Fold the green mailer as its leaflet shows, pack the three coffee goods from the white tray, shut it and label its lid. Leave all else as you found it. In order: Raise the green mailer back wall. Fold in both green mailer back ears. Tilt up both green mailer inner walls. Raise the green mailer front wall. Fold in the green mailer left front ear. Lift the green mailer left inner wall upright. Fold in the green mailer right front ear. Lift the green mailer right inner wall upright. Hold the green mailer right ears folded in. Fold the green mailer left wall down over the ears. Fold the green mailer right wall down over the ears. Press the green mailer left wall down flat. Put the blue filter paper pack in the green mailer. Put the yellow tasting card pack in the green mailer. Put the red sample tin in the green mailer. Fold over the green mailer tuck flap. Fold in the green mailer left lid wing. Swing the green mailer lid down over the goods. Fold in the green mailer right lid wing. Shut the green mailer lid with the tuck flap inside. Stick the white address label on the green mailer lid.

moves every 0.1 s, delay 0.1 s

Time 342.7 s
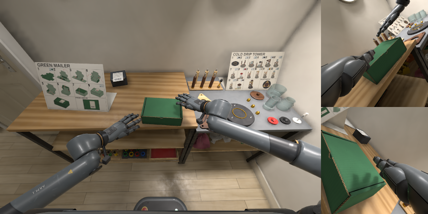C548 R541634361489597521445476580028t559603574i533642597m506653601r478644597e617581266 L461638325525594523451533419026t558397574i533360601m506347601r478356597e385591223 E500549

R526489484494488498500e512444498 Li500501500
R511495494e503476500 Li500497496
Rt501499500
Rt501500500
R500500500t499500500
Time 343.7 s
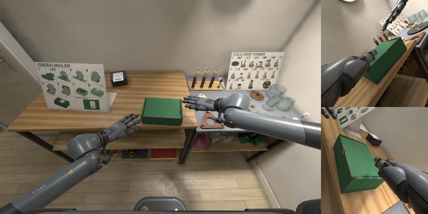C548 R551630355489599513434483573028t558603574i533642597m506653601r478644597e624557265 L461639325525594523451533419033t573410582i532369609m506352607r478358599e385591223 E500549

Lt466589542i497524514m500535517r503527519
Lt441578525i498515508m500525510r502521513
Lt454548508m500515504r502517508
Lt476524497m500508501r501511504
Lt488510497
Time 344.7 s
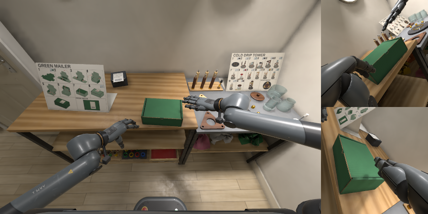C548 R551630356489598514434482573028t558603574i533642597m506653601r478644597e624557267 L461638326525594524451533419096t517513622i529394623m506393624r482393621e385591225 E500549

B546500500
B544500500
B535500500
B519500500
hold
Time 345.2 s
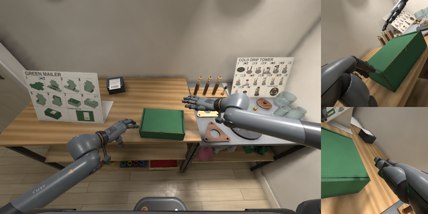C549 R551631355489599512434483574028t558603574i533642597m506653601r478644597e624557262 L461639324525594523451532419096t517513622i529394623m506393624r482393621e385591220 E500549

hold
hold
hold
hold
hold
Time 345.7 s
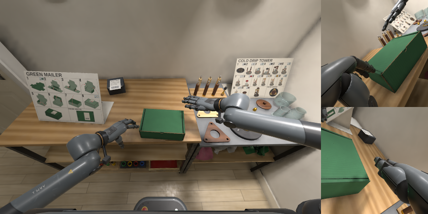C549 R551630355489599513434483573028t558603574i533642597m506653601r478644597e624557265 L461639325525594523451533419096t517513622i529394623m506393624r482393621e385591223 E500549

hold
L494492512501488501500t500499500i500503501m500501500r500502500
L488485526502476502500t500497501i499506502r501506500
L485483531502472502500t500490503i499510503m500503501r501506500
L485483531502471503500t500496501i499506500m500505500
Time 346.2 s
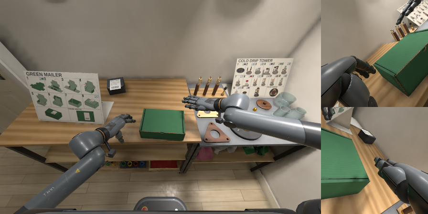C548 R551630355489599513434483573028t558603574i533642597m506653601r478644597e624557265 L456634334516594530474534410096t517510623i528400625m506394625r482398621e397605221 E500549

L485482531502471503500t500494501m500505500r500505500
L485482531502471503500t500496500i500501499m500506500r501506500e540530529
L485485533503473503500t500495500i500503500m500505500r501506500
L486487535504475503500i499506500m500505500r501506500
L485491536506479504500t500497500m500505500r500505500
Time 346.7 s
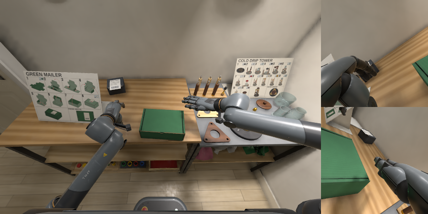C548 R551630355489599513434483573028t558603574i533642597m506653601r478644597e624557265 L448625351494593537519538409080t517501624i528407625m506403625r483406621e418620235 E500549

L485494538508483504500t500496500i500504500m500505500r501506500
L484499541510488505500i500503500m500505500e510501530
L483503544512491505500t500496500i500505500m500505500r500505500e503498527
L482507545513494506500t500497500i500505500m500505500r500504500
L483508546513496506500t500494500i500505500m500505500r500505500
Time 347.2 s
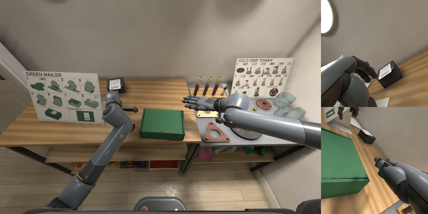C548 R551630355489599513434483573028t558603574i533642597m506653601r478644597e624557265 L438625374477583550534555424068t517496624i527414625m506410625r484414621e424621251 E500549

L483509545513497506500t499497500i500504500m500505500r500504500
L484509542513497505500t499495500i500505500m500505500r500505500
L485509537511498504500i500505500m500505500r500504500
L486509533509499504500t500494500i500505500m500505500r500505500e496489526
L488509527507499503500t500492500i500504500m500505500r500504500e495489523
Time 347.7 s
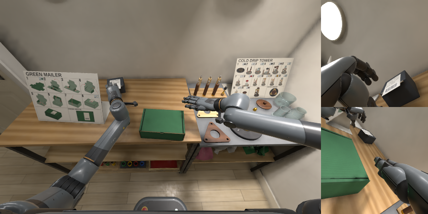C548 R551630355489599513434483573028t558603574i533642597m506653601r478644597e624557265 L430630396467569564531572438054t516490624i526421625m506418625r484420621e424617266 E500549

L490509521505499502500t500495500i500505500m500505500r500505500
L492508515t500496500i500504500m500505500r500504500
L493508512t500496500i500505500m500505500r500505500
L494509511i500504500m500505500r500504500
L494508510t500495500i500505500m500505500r500505500
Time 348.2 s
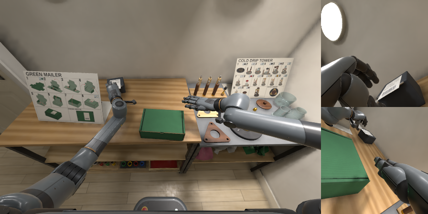C548 R551630355489599513434483573028t558603574i533642597m506653601r478644597e624557265 L425635405465565567530576442039t517482624i526428625m506426625r485427621e424613274 E500549

L494509510t500495500i500504500m500505500r500504500
L495508510t500495500i500503500m500505500
L497505506t500495500m500503500
Lt501493498i500504499m500502499r500501500
Lt500498500i500501500m500501500
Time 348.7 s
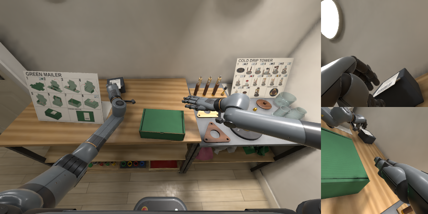C548 R551630355489599513434483573028t558603574i533642597m506653601r478644597e624557265 L423638409465566567530576442026t517475624i525432625m506432625r485431621e425610277 E500549

hold
L499500501
L497502508i500499500
L495504515500501500500
L495504518
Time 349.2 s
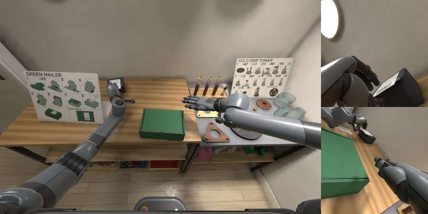C548 R551630355489599513434483573028t558603574i533642597m506653601r478644597e624557265 L422639412465565567530576442026t517475624i525432625m506432625r486432621e425608281 E500549

L495503516
L498501510
L499500503
hold
Lt500496500i500502500m500503500r500502500
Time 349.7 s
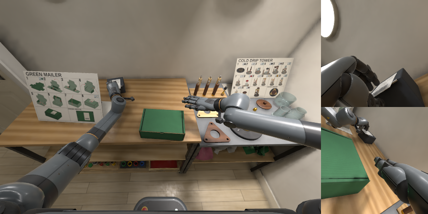C548 R551630355489599513434483573028t558603574i533642597m506653601r478644597e624557265 L421640416466566567530576442026t517475624i525432625m506432625r486432621e427605286 E500549

Lt500493500i500505500m500505500r500504500
Lm500505500r500504500
Lt500494500i500505500m500505500r500504500
Lt500494500i500505500m500505500r500504500
Lt500494500i500505500m500505500r500504500
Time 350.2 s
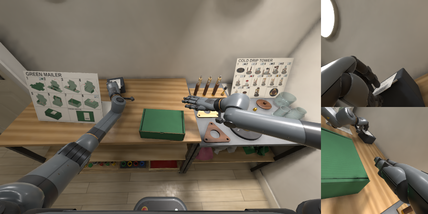C548 R551630355489599513434483573028t558603574i533642597m506653601r478644597e624557265 L420640416466566567530576442011t517467624i525438625m506439625r486437621e427605286 E500549

Lt500494500i500505500m500506500r500504500
Lt500494500i500505500m500506500r500504500
Lt500494499i500505500m500501499r500504500
Lt500497499i499505500r500504500
Lt501493498i500502499m500504498r501507500
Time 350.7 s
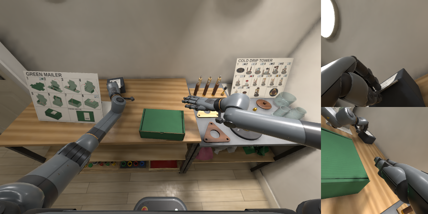C548 R551630355489599513434483573028t558603574i533642597m506653601r478644597e624557265 L421639416466565567530576442003t517462625i524444625m506442625r487443621e426605286 E500549

Lt501490497i500504498m500506499r501507500
Lm500505499
Lr500502499
Lr500503499
Lt501488496i500503499
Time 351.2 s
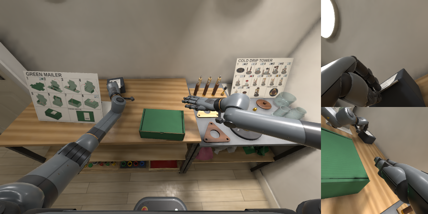C548 R551630355489599513434483573028t558603574i533642597m506653601r478644597e624557265 L420639416465565567529576442001t516462624i524446624m506444625r487447622e426605286 E500549

Lt502487496m500505498r500503499
L500500500t502486496i500504499
L500493500503500501500
L500486499506500502500t502485495i500505498m500506497r500504498
L501478497507500503500i500506497r500505498
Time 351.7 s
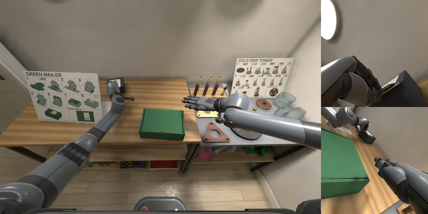C549 R551630355489599513434483573028t558603574i533642597m506653601r478644597e624557265 L421636416464561570528579445000t517458624i524446624m506445625r487448621e425605285 E500549

L502472495507500503500i499507497r500502499
L502465493507500503500m500505498
L504461491507500503500
L509463487506501503500
L517469482505502503500
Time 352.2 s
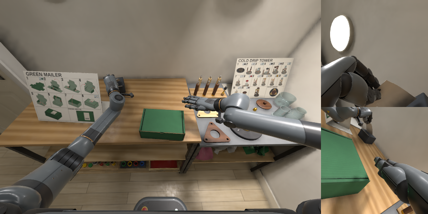C548 R551630355489599513434483573028t558603574i533642597m506653601r478644597e624557265 L423617412461550577523586455000t517458623i524445624m506445625r487450620e421607280 E500549

L529480475504503502500
L538488469502503501500
L544493465501504500500
L547495464501505500500
L549497463500505500500
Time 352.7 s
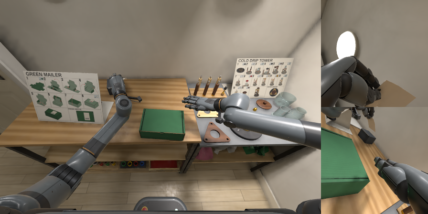C548 R551630355489599513434483573028t558603574i533642597m506653601r478644597e624557265 L444610396467547582518588457000t517458623i524445624m506445625r487450620e422615267 E500549

L549498462500505500500
R501499498500498499500 L549499462500505500500
R501499496499496499500 L549500463500505501500e510508483
R502498495498494498500 L548502463500505501500
R503497493498491497500 L548504463500505500500
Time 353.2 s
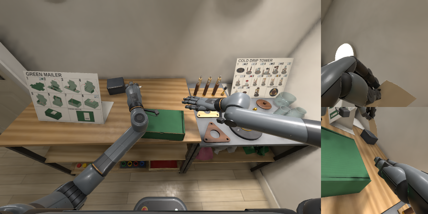C548 R551630354490599511430485570028t558603574i533642597m506653601r478644597e624554266 L470609375474547584513588455000t517458623i524445624m506445625r487450620e428621257 E500549

R504497490497488495500 L548507463500505500500t501490497i499508497
R505496488496486495500 L549508463500505500500
R505495487496485495500 L548509463500505500500
R506495486496484494500 L548510463500505500500e508502498
R506495486495483494500 L548511463500505500500e508501502
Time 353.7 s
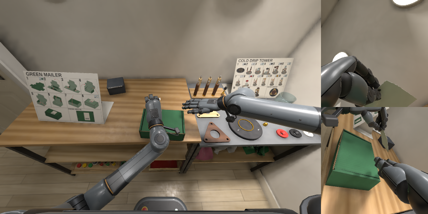C548 R555628347498600504414496551028t558603574i533642597m506653601r478644597e624548267 L497613355482547587509588454000t516458624i524446624m506445625r487450620e435623250 E500549

R505496487495485495500 L544510466500505500500
R503497492497491497500 L527506479
hold
L501501500499501500500
hold
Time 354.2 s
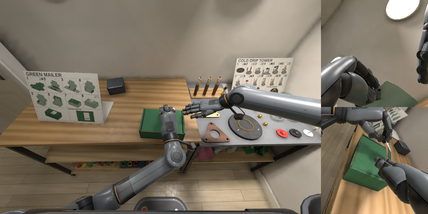C548 R556627344503600499407503538028t558603574i533642597m506653601r478644597e623547268 L509616346486547587507588454000t516458624i524446624m506445625r487450620e439624250 E500549

L499500501
hold
hold
R500499499
R500499498
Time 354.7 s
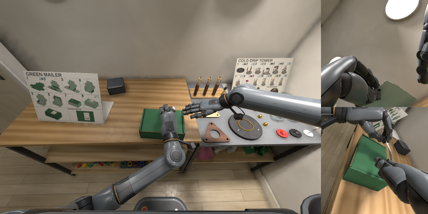C548 R556627344503600499408503538028t558603574i533642597m506653601r478644597e623547267 L509616346486547587507588454000t516458624i524446624m506445625r487450620e439624249 E500549

hold
hold
hold
R498500500 L499511493500501503500
R495500501 L498522485501503505500
R486503502 L497524483501502504500
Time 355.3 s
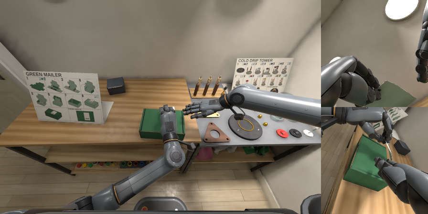C548 R556627343503600499408503538028t558603574i533642597m506653601r478644597e623547267 L509618345486547587505588453000t516458624i524446624m506445625r487450620e438624249 E500549

R477506503 L497521484500501502500
R470509505e492510519 L498520486
R470508505 L499519487
R480505503 L500511492
L500503497
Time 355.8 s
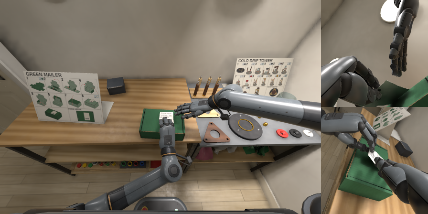C549 R543630345503600499407503538028t558603574i533642597m506653601r478644597e620552276 L508630336486546588501589454000t516458624i524446624m506445625r487450620e434624244 E500549

hold
hold
R489509501 L500500500
R479519502
R482522501
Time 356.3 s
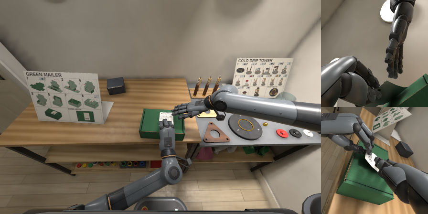C548 R539633346503600499407503538028t558603574i533642597m506653601r478644597e618556279 L508630336486546588501589454000t516458624i524446624m506445625r487450620e434624244 E500549

R490520501
R496520500
R499518499
R501513499m500499501
Rr500501499
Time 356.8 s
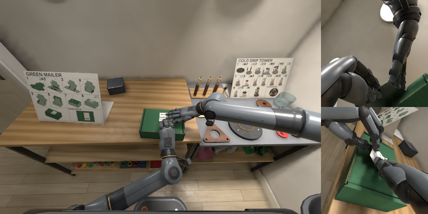C548 R535642347501600500407501538031t558603574i534644594m506656597r478645597e616561281 L508631336486546588501589454000t516459624i524447624m506445625r487450620e434624244 E500549

R501507499498500497500r500500499
Rm500495506r500500499
Ri500497504 Lt501492497i500505498m500504498
Rm500494507r500498502 Lt500497499i500502499m500501499
Ri499496505m500494508 L500499500t500501500i500499500m500499500
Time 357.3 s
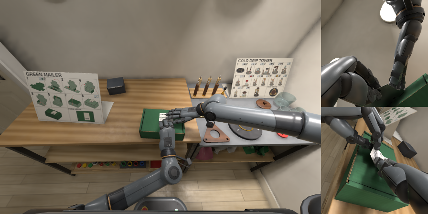C548 R535643347500600501407499537031t558603574i534645593m506656597r478646595e616561280 L508630336486546588501589454000t516459624i524447624m506445625r487450620e434624244 E500549

Ri499495506m500493508 Lt500501500i500498500m500498500r500498500
Rm500492509r500498502 Lt500501500i500497500m500498500r500497500
Ri499495506m500493507r500498503 Lt500501499i500497500m500497500r500496500
Rm500491509r500499502 Lt500502499
R502506498m500492509r500499502 Li500500501m500499500r500498500
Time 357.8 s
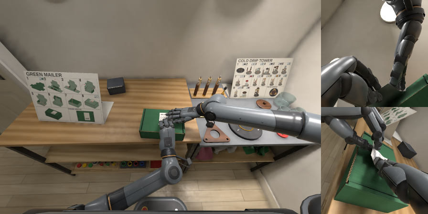C548 R535643347499600501407499537029t558603574i533643596m506655598r478644597e616561280 L508630336486546588501589454004t516463624i524444624m506442625r487447620e434624244 E500549

Lt500502499i500499500m500498500r500497500
Rm500492509 Lt500503499i500498500r500495501
L500499499t501502499
Rm500491510 Lr500497501
Lt501501500i500496501m500498500r500496500
